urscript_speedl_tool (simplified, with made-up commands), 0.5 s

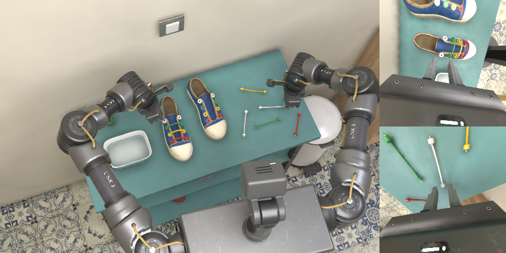R 418 1836 868, 0 100 0, -5 0 100, 24. L -54 1717 763, 30 95 9, 26 1 -97, 27. Base. Camera 2674, 3 92 38, 100 -3 0

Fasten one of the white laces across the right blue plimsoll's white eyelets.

right: speedl(in_tool([0.001, -0.001, 0.040, 0.00, 0.00, 0.01]), a=5)
right: rq_move(199)
left: speedl(in_tool([0.000, 0.000, 0.000, 0.00, 0.00, 0.00]), a=5)
left: rq_move(193)
set_base([0.000, 0.000, 0.000])
